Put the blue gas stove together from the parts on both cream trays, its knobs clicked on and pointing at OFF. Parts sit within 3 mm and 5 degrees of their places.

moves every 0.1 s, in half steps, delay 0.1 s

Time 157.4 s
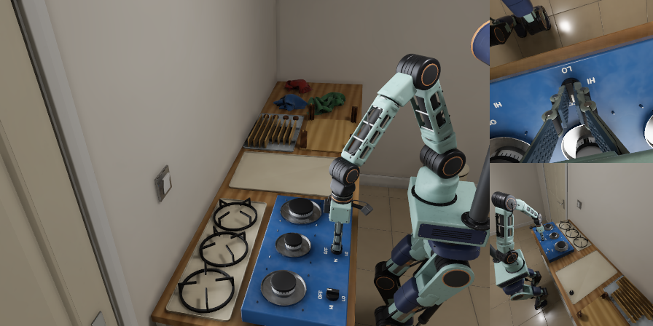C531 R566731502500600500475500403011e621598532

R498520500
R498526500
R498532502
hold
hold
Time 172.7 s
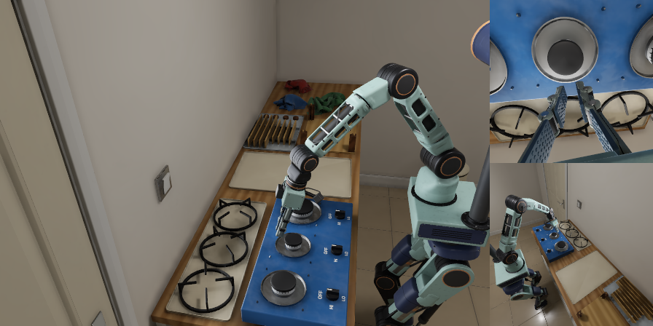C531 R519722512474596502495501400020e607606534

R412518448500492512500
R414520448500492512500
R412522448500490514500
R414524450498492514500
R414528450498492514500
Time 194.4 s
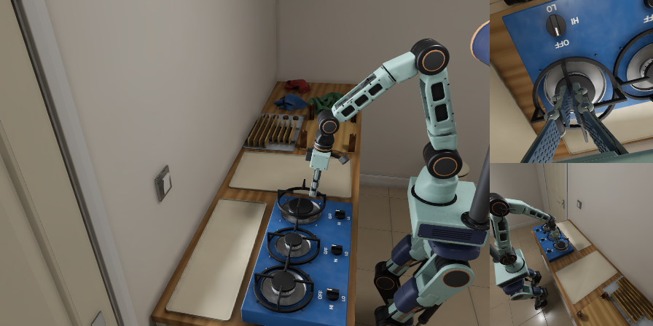C531 R555714555488599503475500403005e635592548

R500510500496500502500
R500520502
R500526502
R500530500
R498528500
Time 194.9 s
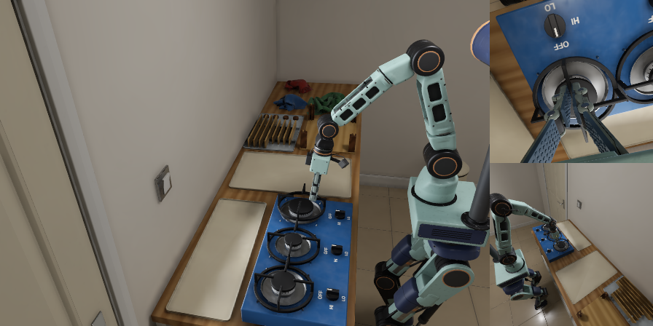C531 R555720555487599501475498403005e632593549

R500522500
R502514500
R502506500
hold
hold
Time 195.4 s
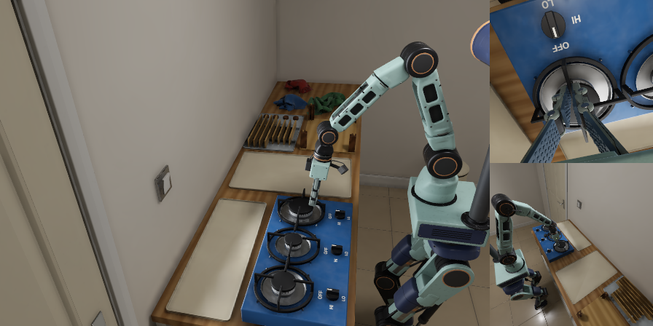C531 R555725555487599501475498403005e628595550

R500502500
R500508500
R500506500
R500502498500500500512
hold
R500500500
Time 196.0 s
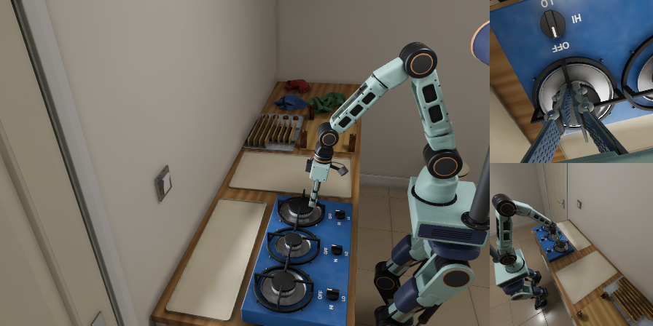C531 R555726555487599502475499403007e627595550

hold
hold
hold
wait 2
R500478500
R502452500
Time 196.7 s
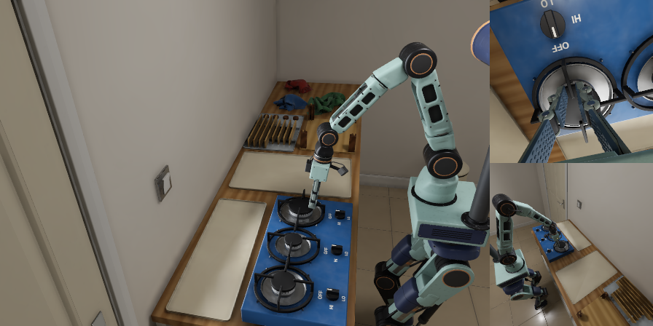C531 R554724555487599502475498403018e628594550

R510430498498500496500
R518418494498500492540
R536416490500500490540
R554428484500500488540
R564442482498500488540
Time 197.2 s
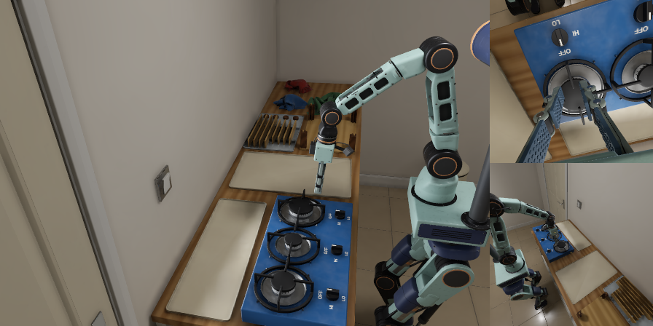C531 R562703553493600501474499403044e644590546

R566458484498500490540
R558472486500500492540
R542484488500500494540
R522494494500500494540
R508500500500500496538
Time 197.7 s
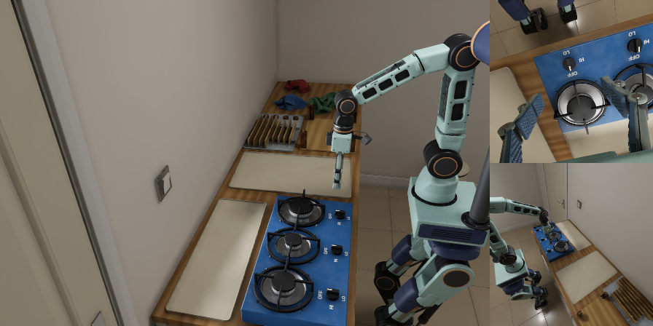C531 R575696549499600501474500403114e656589544

R500500500
hold
hold
hold
hold
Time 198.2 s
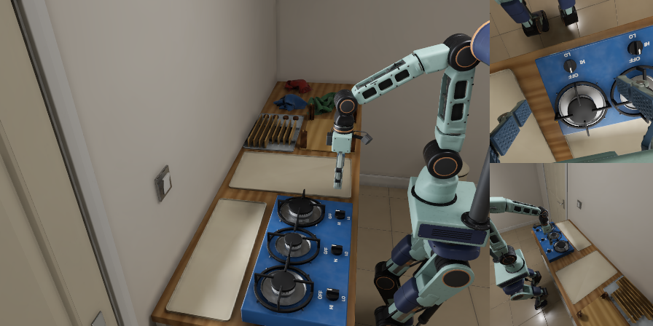C531 R575696549500600501474501403138e655589544

hold
hold
hold
hold
hold
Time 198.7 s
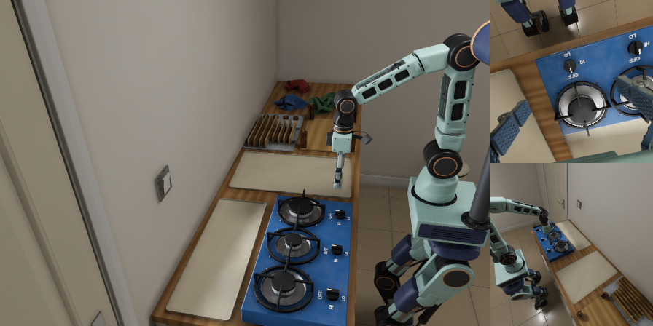C531 R575696549500600501474500403138e655589544

done
